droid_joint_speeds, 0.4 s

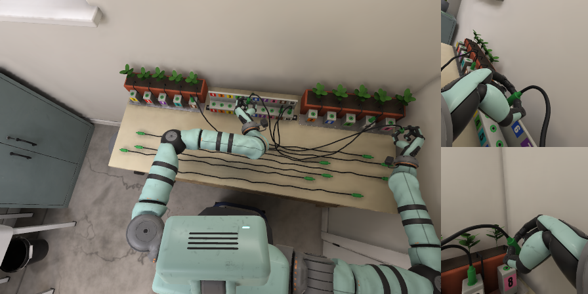R joints 5 84 -10 94 137 25 -14, 573 -545 133, 85 30 -42, 49 -73 48, 2, tips 15 28 90, 15 49 91, 6 38 53. L joints 86 23 -76 95 124 143 -55, 607 5 170, 95 -25 -21, -26 -97 1, 2, tips 15 -29 89, 16 -49 92, 6 -38 53. Torso joints 215. Base. Camera 195 -36 940, 25 15 -96, 18 -98 -10

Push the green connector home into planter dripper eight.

[0.23, -0.28, -0.11, 0.14, 0.19, 1.01, -0.30, 1.00, -0.002, -0.020, 0.013, -0.003, 0.016, 0.011, 0.000, 0.000, 0.000, -0.09, -0.39, 0.07, -0.47, 0.12, -0.34, 0.14, 1.00, 0.000, 0.000, 0.000, 0.000, 0.000, 0.000, 0.000, 0.000, 0.000, 0.002, 0.000, 0.000, 0.000]
